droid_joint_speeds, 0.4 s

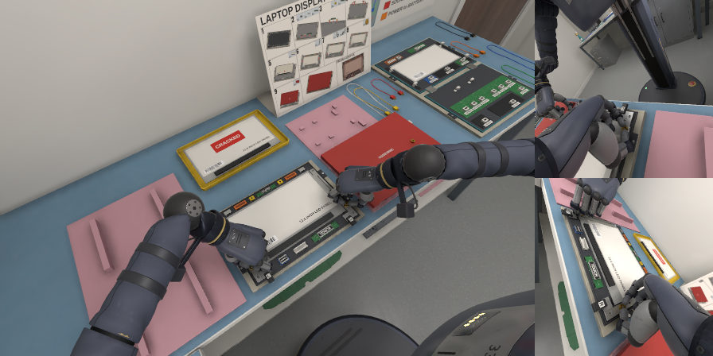R joints 28 59 -50 132 40 -59 28, 414 -158 1, 4 3 -100, 80 60 5, 0, tips 16 35 106, 19 56 108, 7 44 64, -10 41 57, -22 41 52. L joints 64 39 -78 93 111 -85 -91, 420 121 1, -5 -4 -100, 76 65 -6, 1, tips 18 -35 106, 19 -56 108, 6 -45 64, -10 -41 57, -21 -41 52. Torso joints 643. Base. Camera 216 185 634, 50 -30 -82, -57 -82 -5

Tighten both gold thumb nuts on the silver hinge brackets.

[-0.15, -0.22, 0.04, 0.14, -0.61, -0.54, 0.71, 1.00, 0.000, 0.000, 0.000, 0.000, 0.000, 0.000, 0.000, 0.000, 0.000, 0.000, 0.000, 0.000, 0.000, 0.000, 0.000, 0.07, -0.22, -0.06, -0.17, -0.05, -0.39, -0.47, 1.00, 0.000, 0.000, 0.000, 0.000, 0.000, 0.000, 0.000, 0.000, 0.000, -0.001, -0.004, -0.004, -0.001, -0.002, -0.002, 0.001, 0.000, 0.000, 0.000]
